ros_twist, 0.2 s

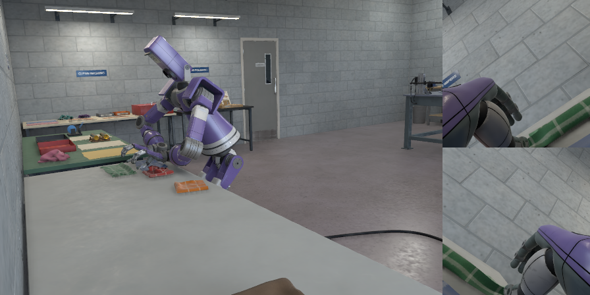R 415 -151 845, 84 0 -54, 54 0 84, 27, tips 15 26 124, 21 68 125, 4 67 125, -13 68 121. L 415 58 844, 84 0 -54, -54 0 -84, 26, tips 15 -26 124, 21 -67 125, 4 -67 125, -13 -68 122. Base. Camera 905 1916 1257, -47 -86 -18, -87 48 -5

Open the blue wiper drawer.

right_twist: {linear: {x: -0.041, y: -0.013, z: 0.022}, angular: {x: 0.00, y: 0.09, z: 0.14}}
right_gripper: {position: 0.031}
right_thumb: {thumb_x: 0.000, thumb_y: -0.016, thumb_z: 0.000}
right_index: {index_x: 0.000, index_y: 0.014, index_z: 0.000}
right_middle: {middle_x: 0.000, middle_y: 0.015, middle_z: 0.000}
right_ring: {ring_x: 0.000, ring_y: 0.018, ring_z: -0.002}
left_twist: {linear: {x: -0.036, y: 0.013, z: 0.026}, angular: {x: 0.00, y: 0.10, z: -0.07}}
left_gripper: {position: 0.030}
left_thumb: {thumb_x: 0.001, thumb_y: 0.015, thumb_z: 0.000}
left_index: {index_x: 0.000, index_y: -0.016, index_z: 0.000}
left_middle: {middle_x: 0.000, middle_y: -0.015, middle_z: 0.000}
left_ring: {ring_x: 0.000, ring_y: -0.014, ring_z: 0.000}
cmd_vel: {linear: {x: 0.000, y: 0.000}, angular: {z: 0.00}}
